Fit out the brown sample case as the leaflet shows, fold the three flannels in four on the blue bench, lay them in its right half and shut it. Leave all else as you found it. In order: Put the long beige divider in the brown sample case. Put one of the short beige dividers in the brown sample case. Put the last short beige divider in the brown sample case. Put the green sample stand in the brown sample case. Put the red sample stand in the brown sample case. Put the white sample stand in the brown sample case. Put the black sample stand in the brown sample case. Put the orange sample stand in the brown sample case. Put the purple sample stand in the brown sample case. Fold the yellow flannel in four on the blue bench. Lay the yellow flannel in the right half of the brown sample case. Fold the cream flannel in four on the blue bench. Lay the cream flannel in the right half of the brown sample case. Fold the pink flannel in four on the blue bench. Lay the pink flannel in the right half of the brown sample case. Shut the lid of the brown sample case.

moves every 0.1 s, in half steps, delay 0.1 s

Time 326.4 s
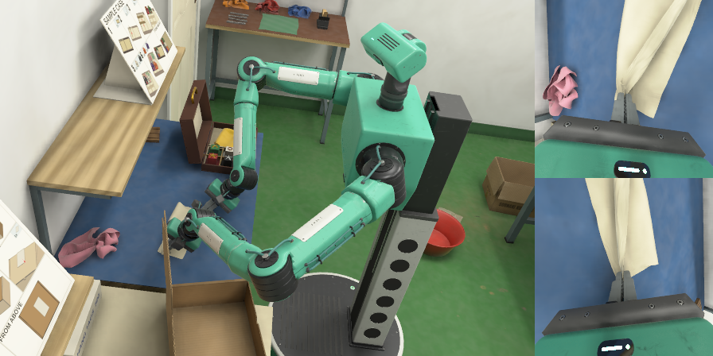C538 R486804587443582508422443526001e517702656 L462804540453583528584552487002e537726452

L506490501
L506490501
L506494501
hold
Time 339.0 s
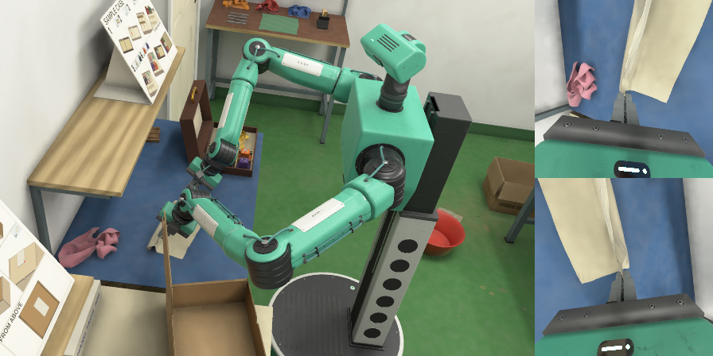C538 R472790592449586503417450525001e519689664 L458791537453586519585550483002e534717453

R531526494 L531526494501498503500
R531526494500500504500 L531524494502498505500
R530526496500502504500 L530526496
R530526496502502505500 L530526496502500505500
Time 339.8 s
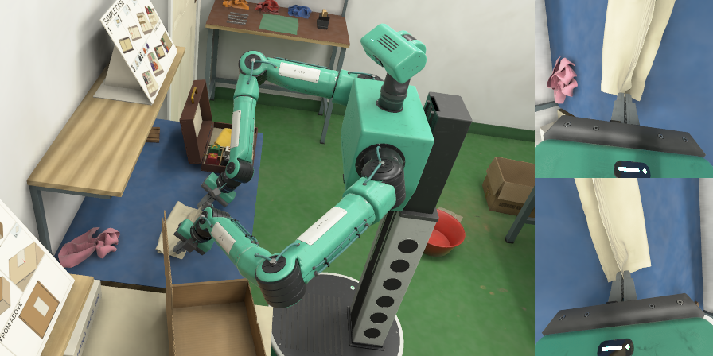C538 R484802589444583505421445525001e517700660 L471803534447583520581556485002e542725446

R517512498501500503500 L514512499501500503500e503504499
R509506500 L509504500
R504502502
hold
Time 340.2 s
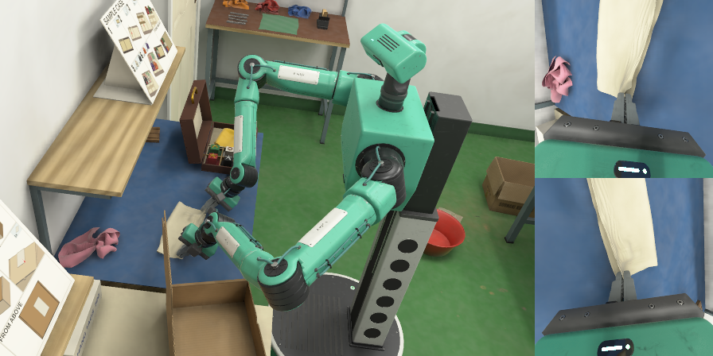C538 R486804588443582505421444525001e517702659 L473805533446582521581557485002e543726446

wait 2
L502498501
R502496501499500502514 L502496501500500500514
R504494502 L504494502
R506492501 L506492501
R509492500e499492493 L509492500
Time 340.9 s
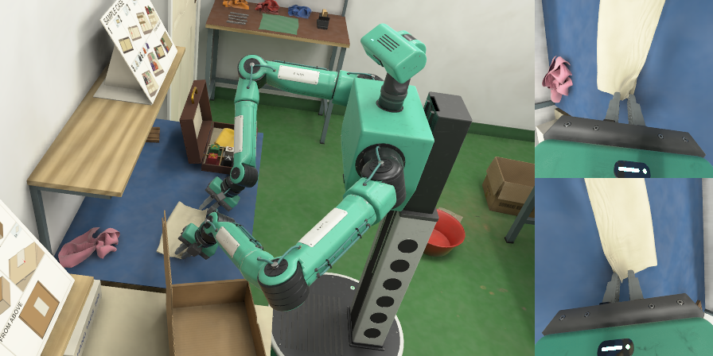C538 R486804588443582505421443525015e517702659 L473805534447582521581557485016e543725446

R513492500 L513490500
R518488501 L518486501
R522480501 L522480501
R525472500 L525472500
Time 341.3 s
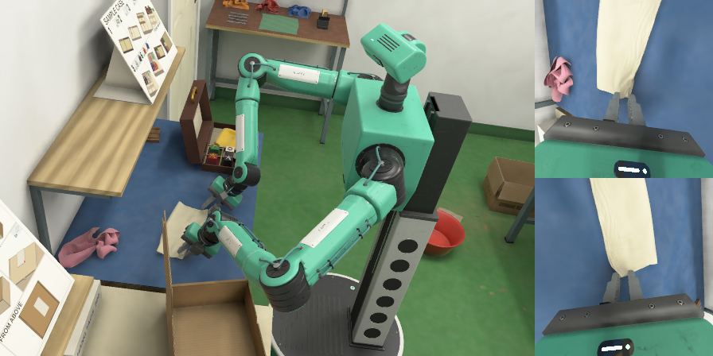C538 R489802588443582505421443525015e517699659 L476802533446582521581557485016e545725444

R521476500 L520476501
R511488501 L511486501
hold
hold
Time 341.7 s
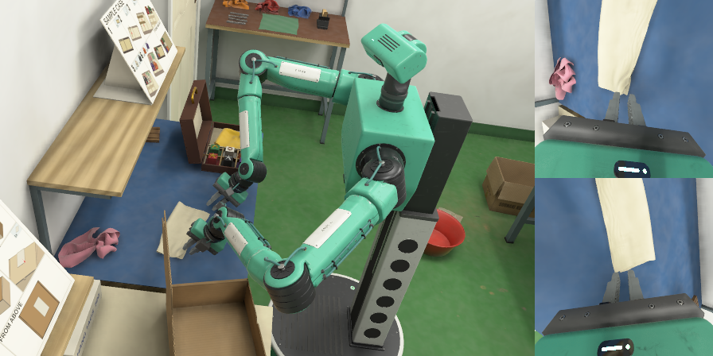C538 R492798588442582505422443525015e517697659 L479799533446582521581557485016e546723443

hold
R506492506501496498521 L502494501499494497525
R510484510501490494500 L502488501498488495500
R514478517500484491500 L501482503498484492500
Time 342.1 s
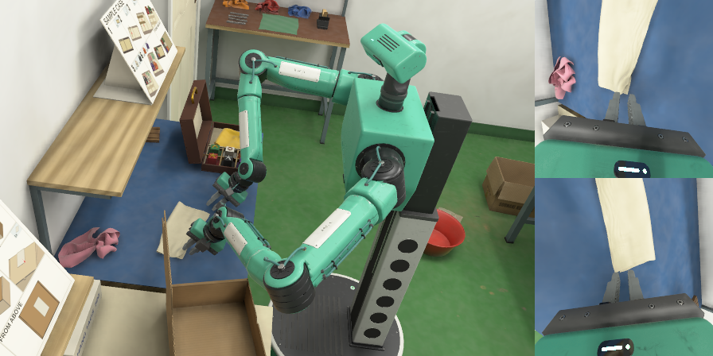C538 R493797588443582504420444523034e518695661 L479798533447583519582556487030e545723443

R518474521501478489500 L501478503497480489500
R520472527501476489500 L501474503496474486500
R520470527502474488500 L499474502496472486500
R522470527500474487500e521466550 L499478502496472486500
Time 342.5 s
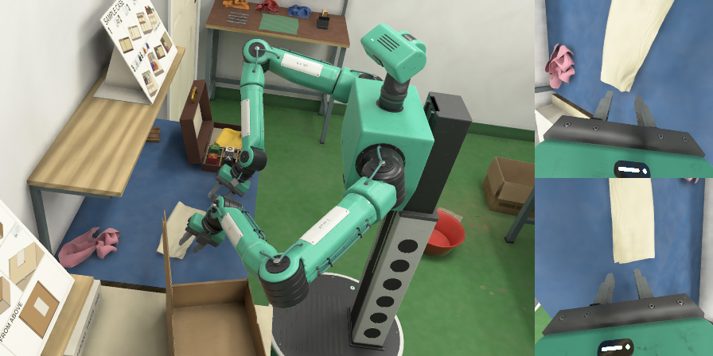C538 R496792593450587496414450509036e521687670 L478794533452587509588548500041e541722447

R522472527500474487500e524484561 L500482500496472486500
R520476531502474488500e527500569 L499486502496472486500
R516480534502474488500e528502563 L497492501499472486500
R514482533504472488500e526490553 L496494503502472488500
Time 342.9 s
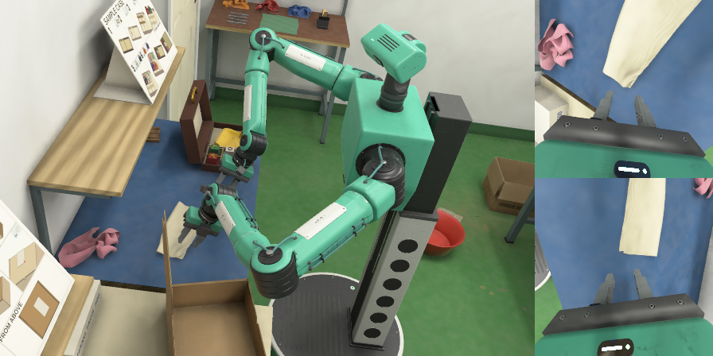C538 R500787598459591490409458493036e525685681 L478791533459591498590540516041e537721451

R513486534505472491500e525492546 L497498501505472491500
R515488535506472492500e525500546 L496500500506472492500
R514488537506472492500e525496538 L495500502507470490500
R512488536508472493500e524498540 L494498503507470490500
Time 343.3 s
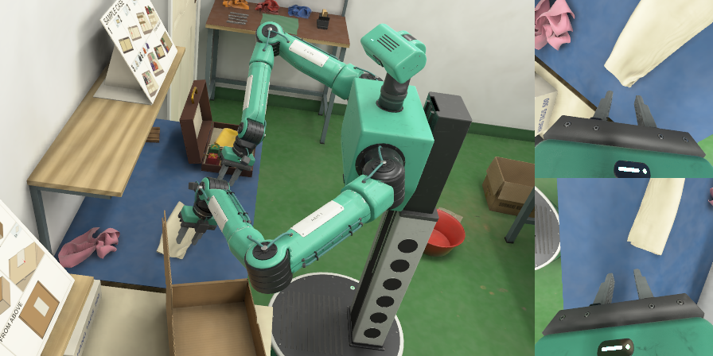C538 R502784605468594485410465473036e531684692 L477791533468594494588532536041e534722454

R512488536507472495500e526506541 L496500503506472492500
R514490537507472495500e524500536 L495500502508472493500
R513488539507472495500e523490528 L495500502508470493500
R513490539508472493500e524498531 L493498501506470492500
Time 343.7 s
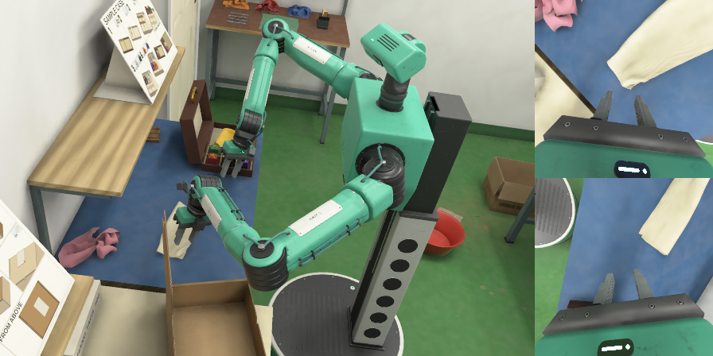C538 R505781614477596484418472450036e538682702 L475791534476597493578523558041e532723457

R515492540508472493500e527512535 L492500502507472490500
R514492542507472495500e528508533 L491500504507472490500
R514490542507472495500 L492502502506470492500
R514490542508472493500 L490502501506470492500
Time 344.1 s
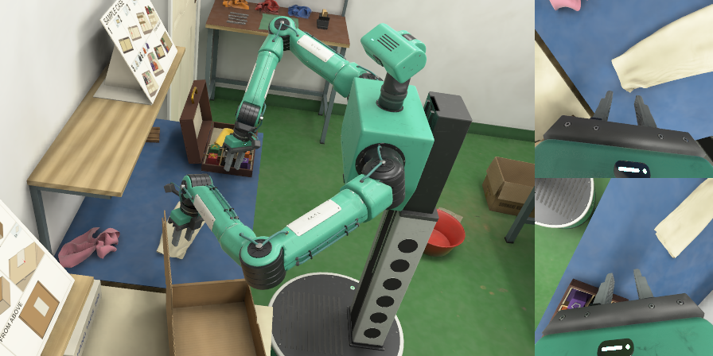C538 R508780623484598485429479433036e544683709 L473791534485599494564515575041e530725459

R513492539508472493500 L490502501508472493500e491500513
R512494541507472495500e522508526 L490502501509472491500e492500511
R513494543507472495500e527522530 L489502503509472491500e492506514
R515496544508472493500e524516527 L489504503506470492500e494512515
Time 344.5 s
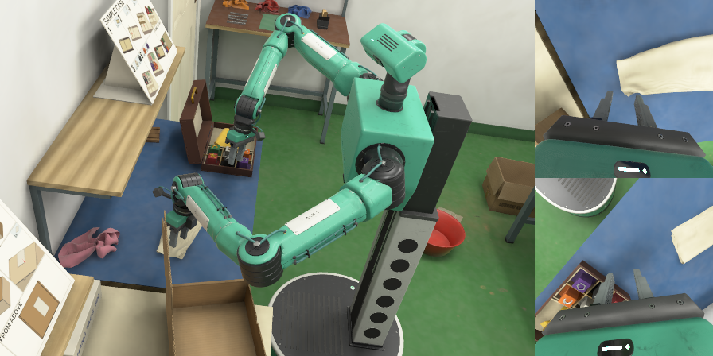C538 R510778630491599488442485420036e548682714 L471792534491600497549508587041e529725461

R515496544508474493500 L487502502506470492500
R514496542507474495500 L488504501506474492500
R512496536507476495500 L488504501506476492500
R511498531505480496500 L493504501506480494500
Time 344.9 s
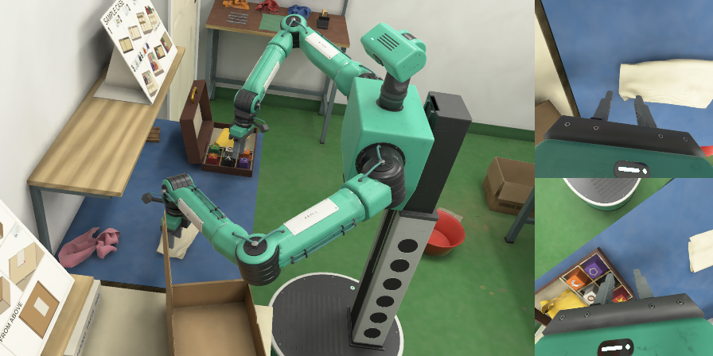C538 R512778640497600492459491409036e554684719 L468793535497600500530500595041e528727463

R508498523504486497500 L494502499504486497500
R505498512 L498500499503492499500
L500498500
hold
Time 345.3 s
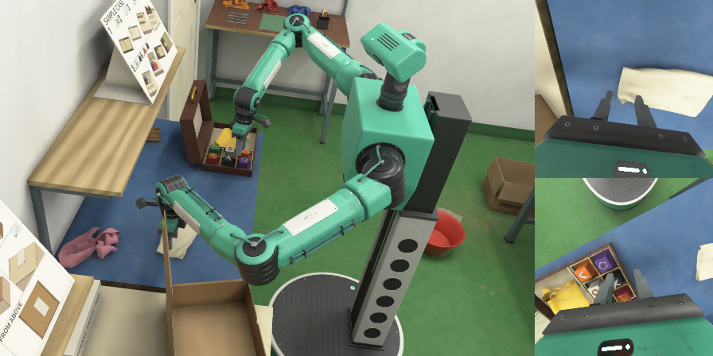C538 R514778645500600494469495405036e556684721 L466794535500600504519496598041e528729464

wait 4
R501498498
hold
R501498498
hold
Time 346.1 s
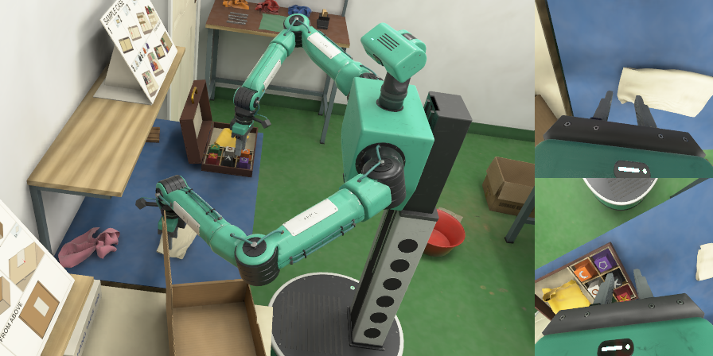C538 R513778645500600495469495405036e556684721 L466794535500600504519496598041e528728464

hold
L502510501
L503522504500502500500
L503528506500504500500
L502528505
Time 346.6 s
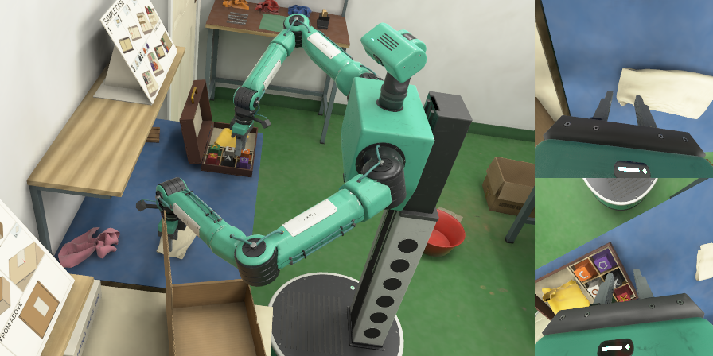C538 R513778645500600495469495405036e556684721 L466798536500600504520496598041e528730465

L503528504499502502500
L503524504499502502500
L501514503500502500500
hold
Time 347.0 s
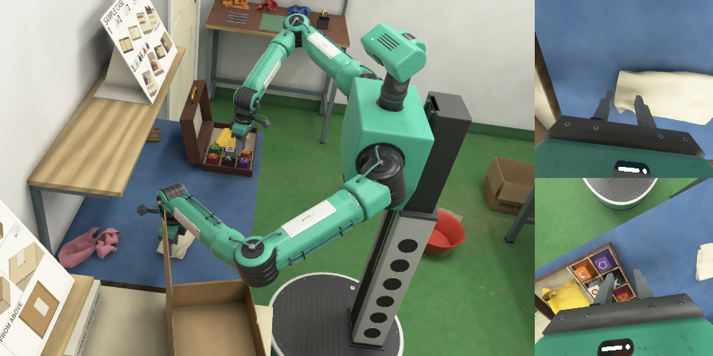C538 R513778645500600495469495405036e556684721 L466803537500600503522497598041e528733467

hold
L503498499
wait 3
L502498496
hold
L503498499
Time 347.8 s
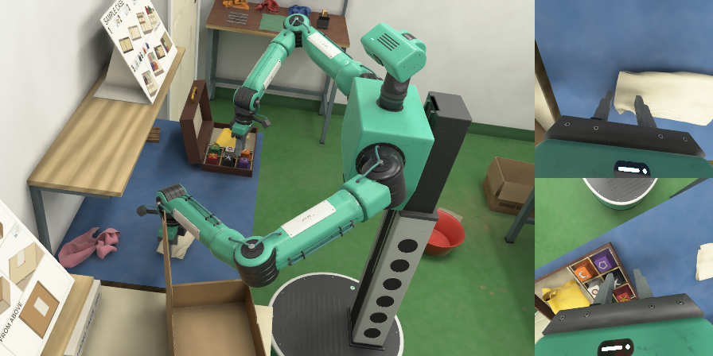C538 R513778645500600495469495405036e556684721 L466804536500600503522497598041e528733467

hold
hold
L502504501
L501512503
L503518504
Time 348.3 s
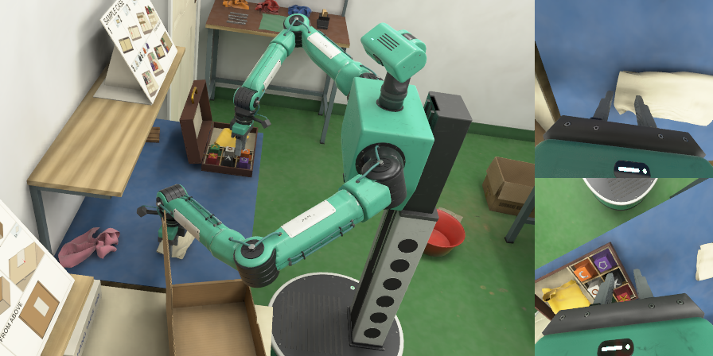C538 R513777645500600495469495405036e556684721 L466804537500600503522497598041e528733467

L501520503
L502518501
L502514501
L502512501
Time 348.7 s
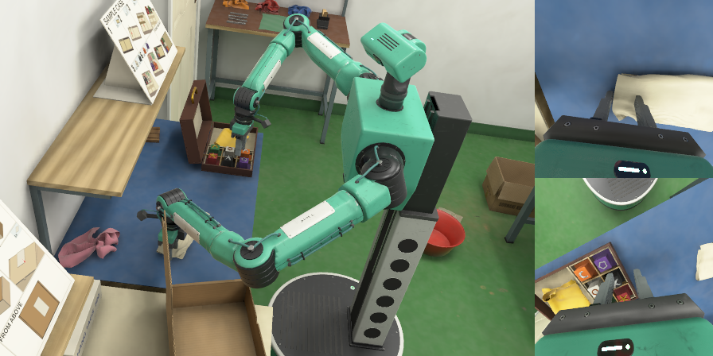C538 R513777645500600495469495405036e556684721 L466808537500600503522497598041e528735468

hold
hold
L503508499
L503506499
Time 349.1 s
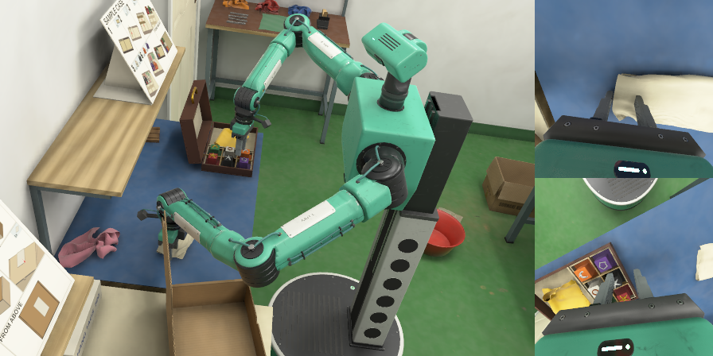C538 R514777645500600495469495405036e556684721 L466808537500600502522498598041e528735469

hold
L503504499
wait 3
L502504501502500501496
L503504504
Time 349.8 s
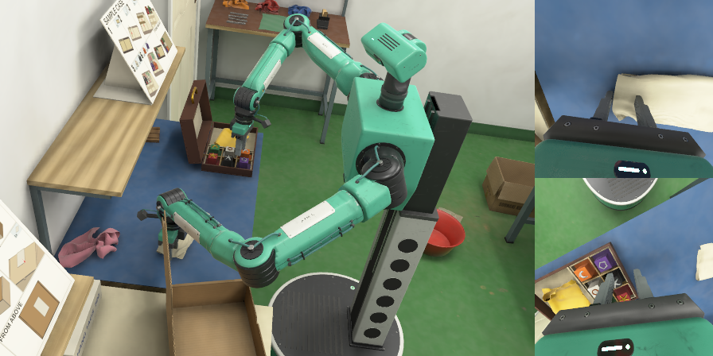C538 R513777645500600495469495405036e556684721 L466808537500600503522497598041e528735468

L505504507502500501496
L504504509
L504504509501500498496
L504504509
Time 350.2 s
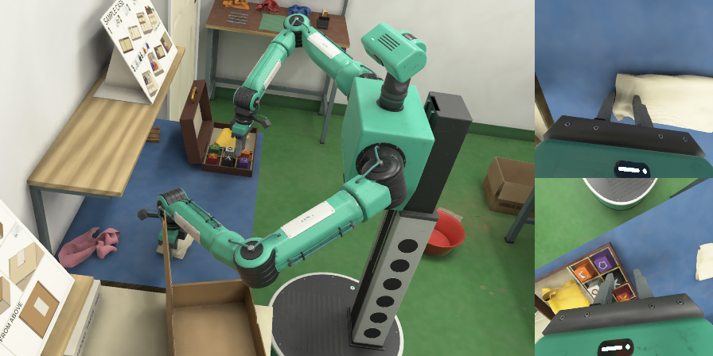C538 R513777645500600495469495405036e556684721 L466808538500600503522497598029e528736469

L503504506502500501496
L504504505
L505504503500500500496
L504504505
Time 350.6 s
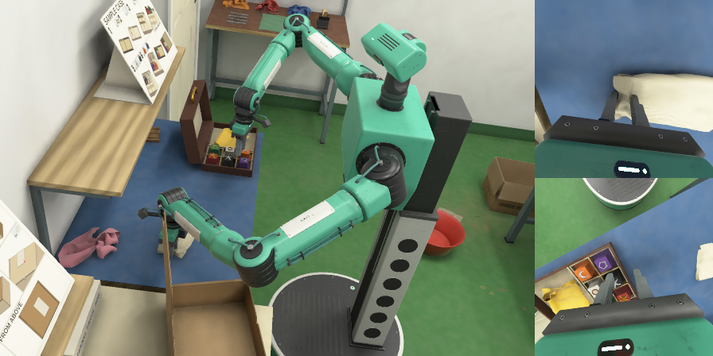C538 R513777645500600495469495405036e556684721 L466808539500600504522497598021e528736469

L504504505500500500496
L506504506
L504504505500500500496
L504504505
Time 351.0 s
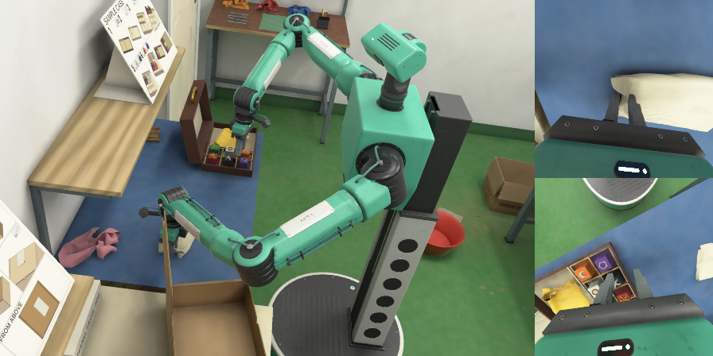C538 R513777645500600495469495405036e556684721 L467808540500600504522497597012e527736470

L504506505500500500497
L505504507
L504504505500500500497
hold
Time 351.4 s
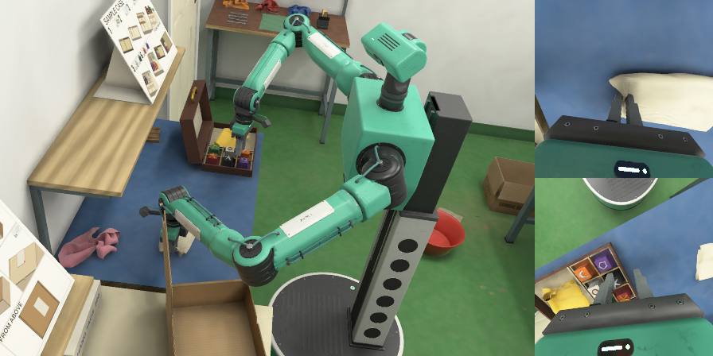C538 R513777645500600495469495405036e556684721 L467808541500600503522497598004e527736470

L505506503500500500497
hold
L504504505
hold
hold
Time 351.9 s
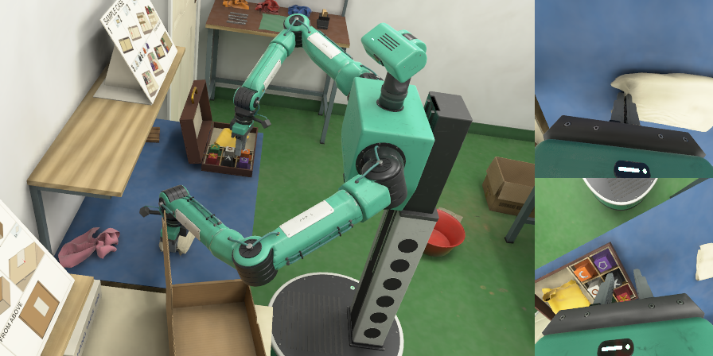C538 R513777645500600495469495405036e556684721 L467808541500600503522497598003e527736470

L504504502501500498506
hold
hold
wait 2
L504496505500502500500
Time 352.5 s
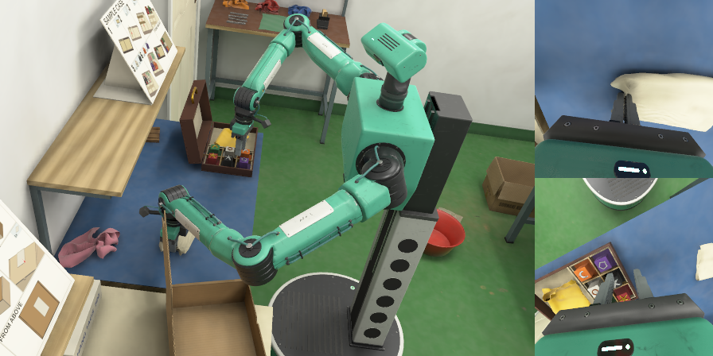C538 R513777645500600495469495405036e556684721 L467808541500600503522497598003e527736471

L505492512497502501500
L507482517495502502500
L507474520493504501500
L507470520493504501500
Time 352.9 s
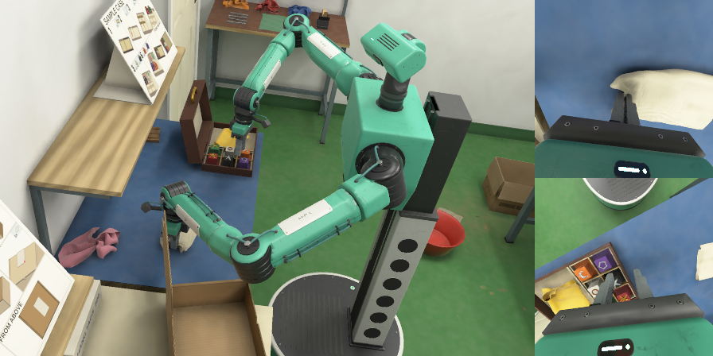C538 R513778645500600495468495405036e556684721 L468806544500600500523500597003e526735472

L507470522491502500500
L507468524490502501500
L507468524490502501500
L507470524488500501500
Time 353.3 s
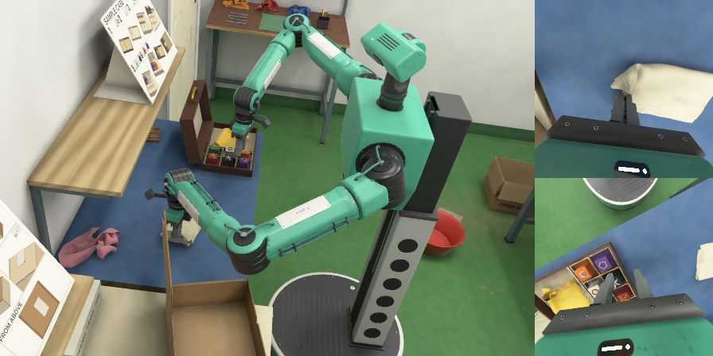C538 R513777645500600495469495405036e556684721 L469799549499600493526507596003e522732477

L507470524488500501500
L507472524490500501500
L509474525490500501500
L508474527488500501500
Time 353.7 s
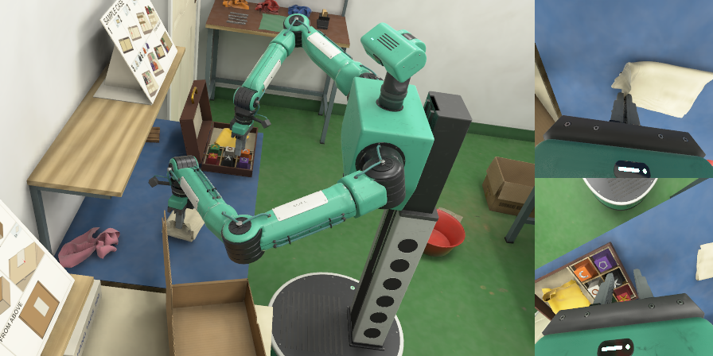C538 R513778645500600495469495405036e556684721 L470793555498599485525515596003e518729484

L509476530487500500500
L510480533487500500500
L509482530488500501500e483484545
L505488516493500501500
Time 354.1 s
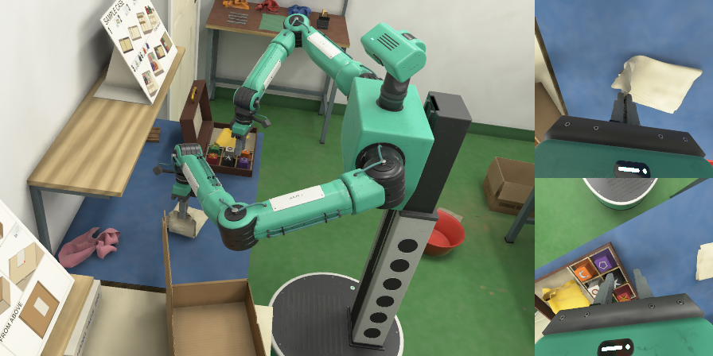C538 R513778645500600495469495405036e556684721 L471789562499597475525524594003e515726493

L503496504
hold
hold
L503498499
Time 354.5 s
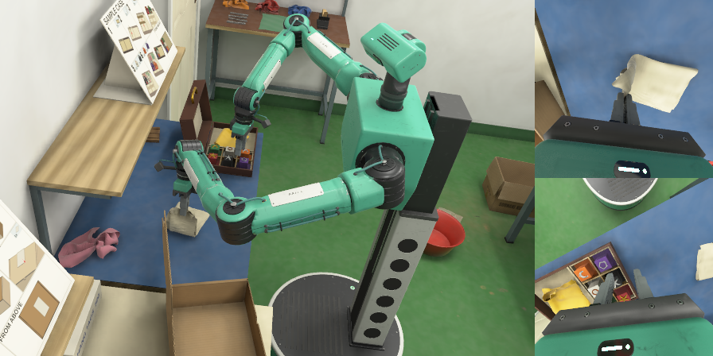C538 R513778645500600495469495405036e556684721 L472789563499597474525525593003e514726494

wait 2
L503496511495500502500
L506498523490498501500
L507504533486498501500
L510510533486500501500
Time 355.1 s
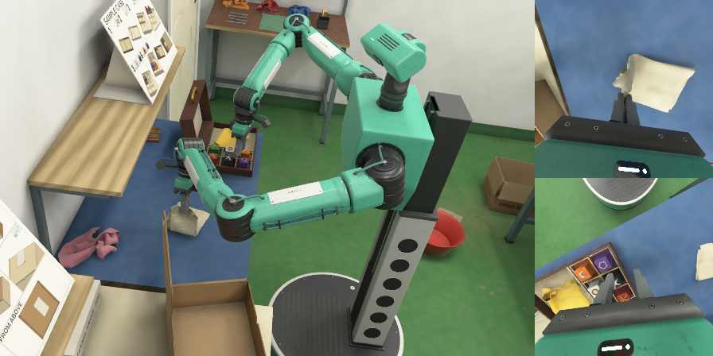C538 R513777645500600495469495405036e556684721 L472788565498596471525529593003e513726498

L510514533487500502500
L509516530488500501500
L508518527488500501500
L506520526488500501500
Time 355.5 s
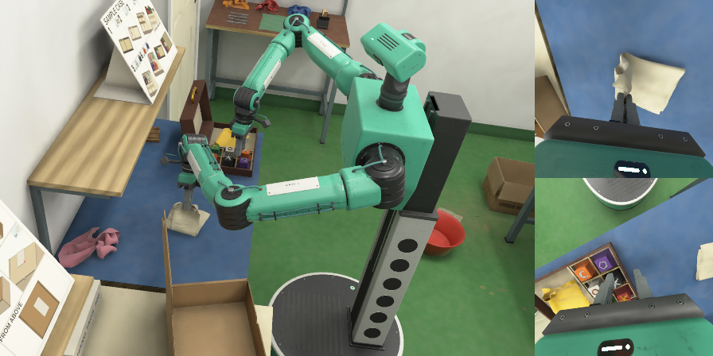C538 R513778645500600495469495405036e556684721 L473792573498592460524539589003e512728512

L506522526490500501500
L509524525490500501500
L507524524490500501500
L507524524490500501500
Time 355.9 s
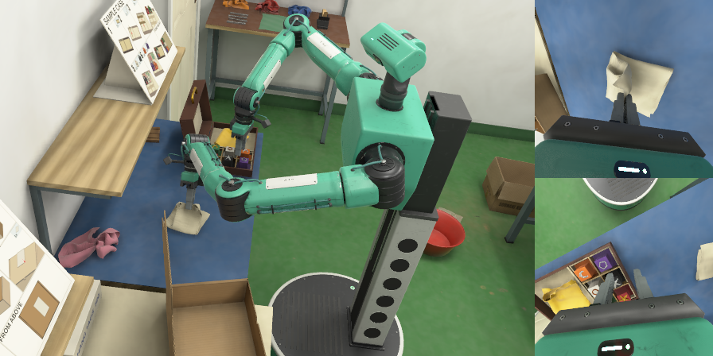C538 R513778645500600495469495405036e556684721 L475797579498588453524546585003e512730523

L507524522490500501500
L507522517493500501500
L504518514495502502500
L504514509496502500500
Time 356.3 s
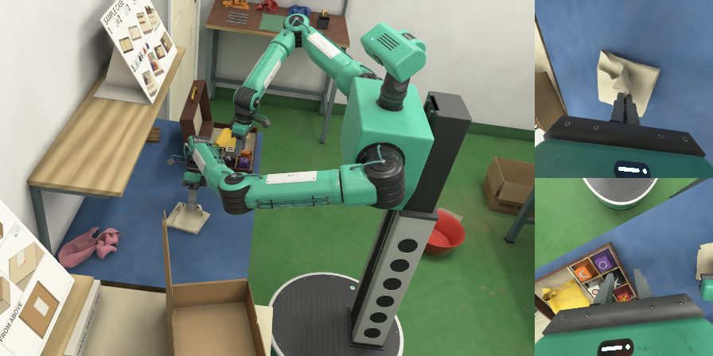C538 R513778645500600494469495405036e556684721 L475802584497585448524551582003e514732530

hold
L502500501
L501498498
hold
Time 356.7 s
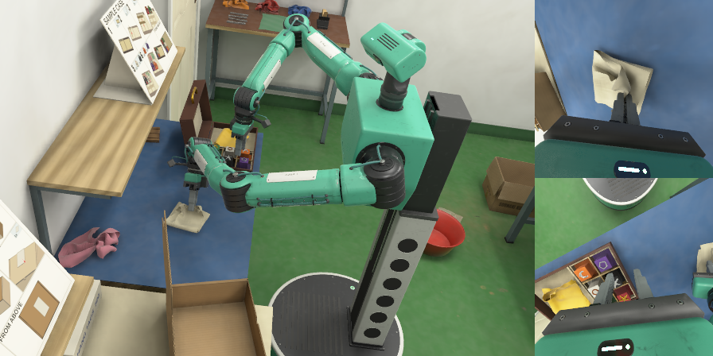C538 R513778645500600495469495405036e556684721 L476804585497584446524553581003e515734533

L504498497
L506498501
L510498503
L512498504
L512498504
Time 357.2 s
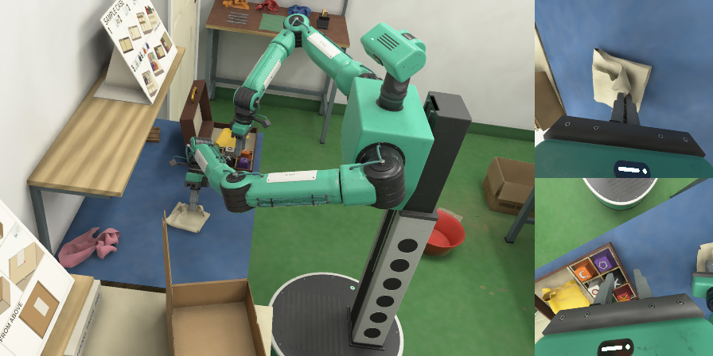C538 R513778645500600494469495405036e556684721 L477804586497584446524553581003e515734533

hold
L504498500
hold
hold
L502496501500500500519
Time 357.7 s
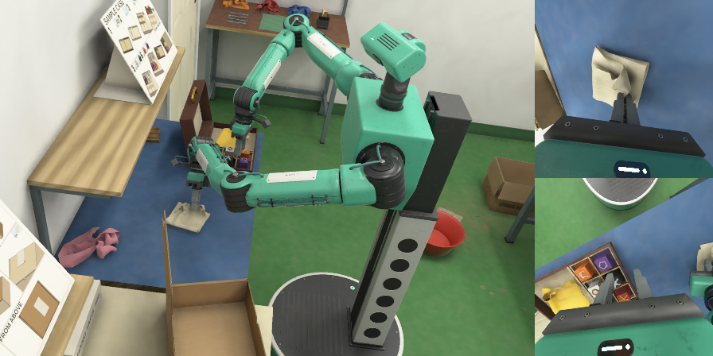C538 R513778645500600494469495405036e556684721 L478804587497584446524553581003e515734533

L502492501
L503492504e499490511
L502492505
hold
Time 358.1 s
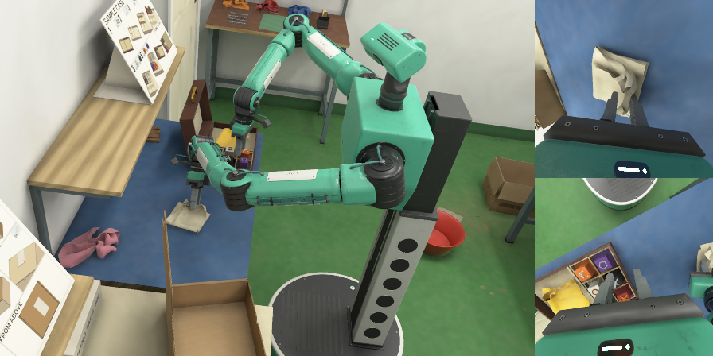C538 R513778645500600494469495405036e556684721 L478803588497584446524553581022e514732534

L502498501
hold
hold
L504500500504500502500
L504500505509500500500
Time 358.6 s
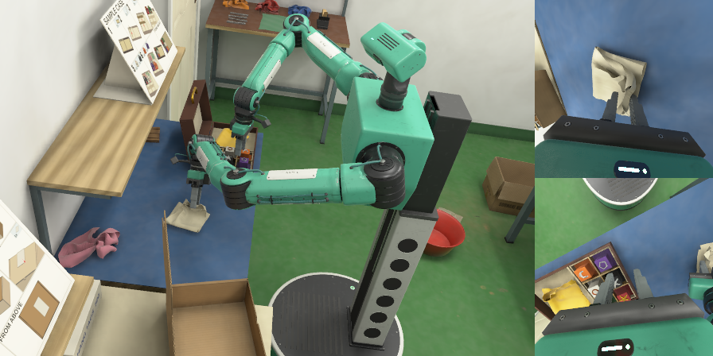C538 R513778645500600494469495405036e556684721 L478803588497584446524553581022e515732535

L503502506513500500500
L504502509516500500500
L505504512519500499500
L507502513519500499500
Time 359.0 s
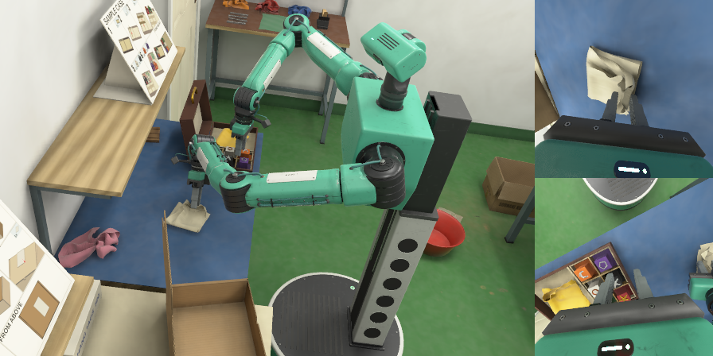C538 R513778645500600494469495405036e556684721 L479804590497589455524544586022e514734530

L505502512521498500500
L505502512521500500500
L506502510522500498500
L506502510522500498500
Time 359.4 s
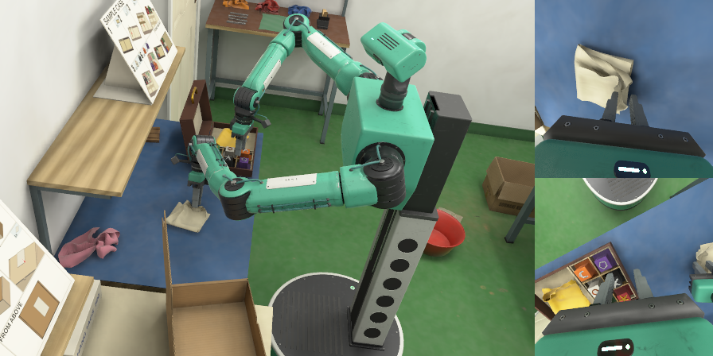C538 R513778645500600494469495405036e556684721 L479805593497594467524533591022e514735526

L506502514521500500500
L505502516519500499500
L507500520520500497500
L508494523521500500500
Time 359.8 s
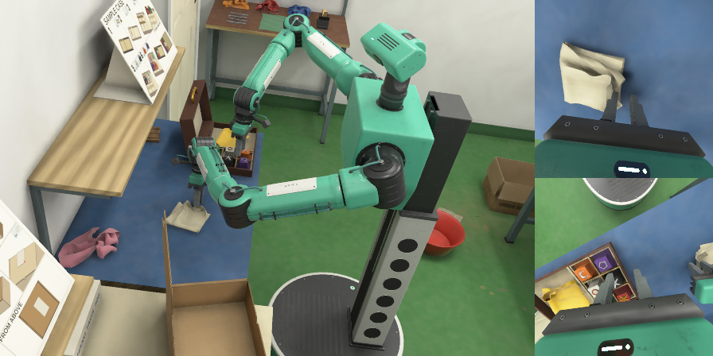C538 R513778645500600494469495405036e556684721 L480806597499599483524517596022e515739520

L507476520518500501500
L505458512514500499500e495486484
L502452501512500499500
L497454489509500500500
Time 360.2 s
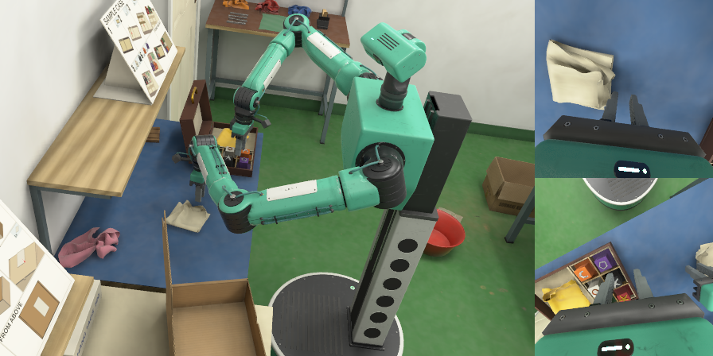C538 R513778645500600494469495405036e556684721 L481801601499600494525506597022e515738517

L498464483507500499500
L496472482
L499484488503500499500
hold
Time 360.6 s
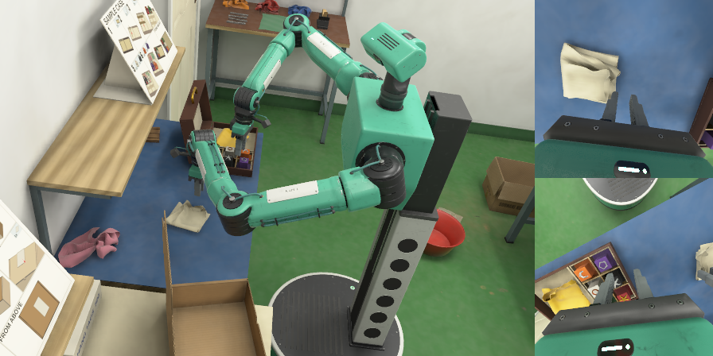C538 R513778645500600495469495405036e556684721 L480793598499600500524501597022e514735511

hold
L501498498
hold
hold
R498496487502498501503 L498494483501500503503
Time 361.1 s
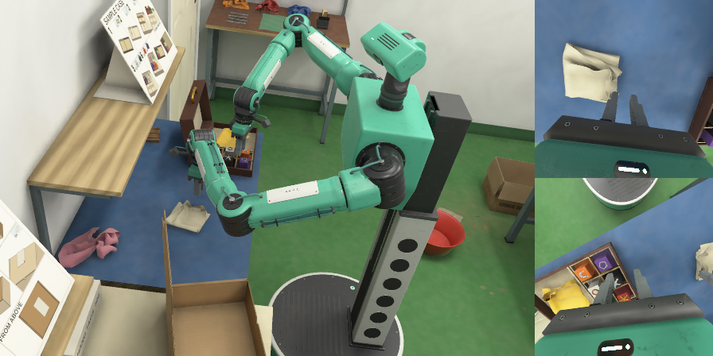C538 R513778645500600494469495405036e556684721 L480793598500600500524500597022e514735511

R490496476 L493490467
R481494463503498499500 L486486449502502505500
R476494455503498499500 L485484440502502508500
R474496452503498499500 L483480430502500508500e506484435
